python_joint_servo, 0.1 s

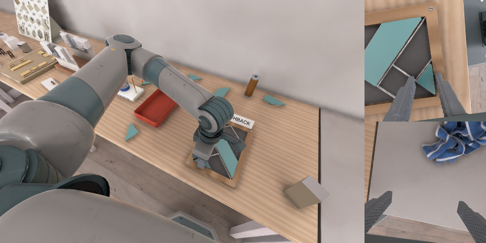R joints -3 110 7 104 111 -89 16, 446 -581 270, 0 0 -100, 0 -100 0, 128. L joints 83 24 -99 134 77 -86 17, 381 57 28, 0 0 -100, -100 7 0, 40. Torso joints 710. Base. Head 24 52. Camera 123 28 578, 56 25 -79, 41 -91 0
right.servo_j([-0.046, 1.925, 0.121, 1.815, 1.931, -1.551, 0.271])
right.gripper.move(0.128)
left.servo_j([1.444, 0.417, -1.732, 2.344, 1.336, -1.497, 0.300])
left.gripper.move(0.040)
torso.move(0.710)
base.move(0.000, 0.000, 0.000)
head.move(0.419, 0.907)

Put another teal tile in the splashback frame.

left.servo_j([1.485, 0.440, -1.703, 2.360, 1.394, -1.504, 0.260])
